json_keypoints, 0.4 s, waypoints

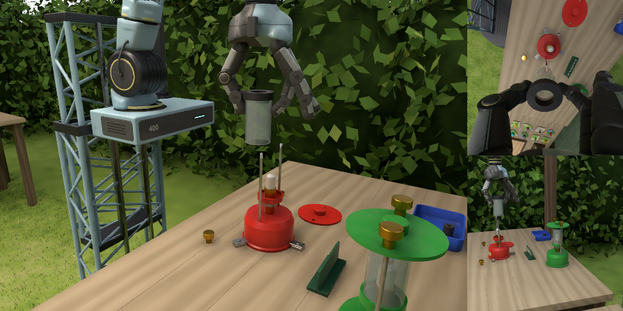R 564 -138 327, 1 0 -100, 96 29 1, 44, tips 0 -36 176, 30 103 174, 0 32 178, -30 96 175. Camera 876 -686 426, -53 79 -31, 83 56 0
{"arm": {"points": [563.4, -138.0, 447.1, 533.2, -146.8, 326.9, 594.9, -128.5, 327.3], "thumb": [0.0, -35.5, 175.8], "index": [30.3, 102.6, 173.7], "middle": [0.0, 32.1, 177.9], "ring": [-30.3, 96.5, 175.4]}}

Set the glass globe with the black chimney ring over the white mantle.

{"arm": {"points": [564.6, -76.0, 432.0, 540.0, -82.8, 312.1, 587.8, -68.5, 311.9], "thumb": [0.0, -23.0, 172.8], "index": [30.3, 107.5, 170.3], "middle": [0.0, 14.2, 172.9], "ring": [-30.3, 95.6, 176.3]}}
